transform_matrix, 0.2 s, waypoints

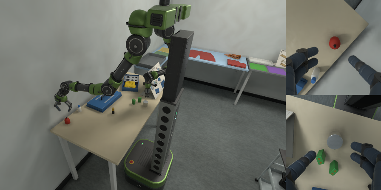R 167 -193 147, 0 0 -100, -34 94 0, 65, tips 0 -42 145, 12 41 146, -12 40 147. L 661 373 158, 0 0 -100, 85 53 0, 57, tips 0 38 145, 12 -37 147, -12 -37 147. Base. Camera -309 1025 1014, 33 -76 -56, -90 -43 6
right matrix: -0.940 -0.341 0.000 0.167 -0.341 0.940 0.000 -0.193 0.000 0.001 -1.000 0.147; gripper: 0.065; thumb: 0.000 -0.042 0.145; index: 0.012 0.041 0.146; middle: -0.012 0.040 0.147
left matrix: -0.533 0.846 -0.002 0.661 0.846 0.533 0.002 0.373 0.002 -0.001 -1.000 0.158; gripper: 0.057; thumb: 0.000 0.038 0.145; index: 0.012 -0.037 0.147; middle: -0.012 -0.037 0.147
base: 0.000 0.000 0.000

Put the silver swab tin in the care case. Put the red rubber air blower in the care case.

right matrix: -0.940 -0.341 0.000 0.167 -0.341 0.940 0.001 -0.193 0.000 0.001 -1.000 0.135
left matrix: -0.533 0.846 -0.002 0.661 0.846 0.533 0.002 0.373 0.003 -0.001 -1.000 0.145; gripper: 0.058
